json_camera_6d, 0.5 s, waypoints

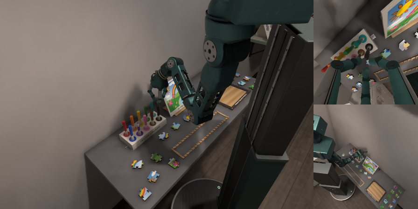R 6 -27 1098, -7 80 60, 92 28 -26, 20, tips 0 -19 152, 15 9 151, -16 9 151. Base. Camera 873, -7 -77 -64
{"arm": {"position": [0.006, -0.027, 1.098], "rotation": [0.376, -0.537, 0.755, 0.924, 0.276, -0.263], "gripper": 0.020, "thumb": [0.000, -0.019, 0.152], "index": [0.015, 0.009, 0.151], "middle": [-0.016, 0.009, 0.151]}, "base": [0.000, 0.000, 0.000]}

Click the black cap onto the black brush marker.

{"arm": {"position": [0.004, -0.010, 1.110], "rotation": [0.253, -0.630, 0.735, 0.965, 0.114, -0.235], "gripper": 0.025, "thumb": [0.000, -0.021, 0.152], "index": [0.018, 0.011, 0.153], "middle": [-0.018, 0.011, 0.153]}, "base": [0.001, 0.000, 0.000]}
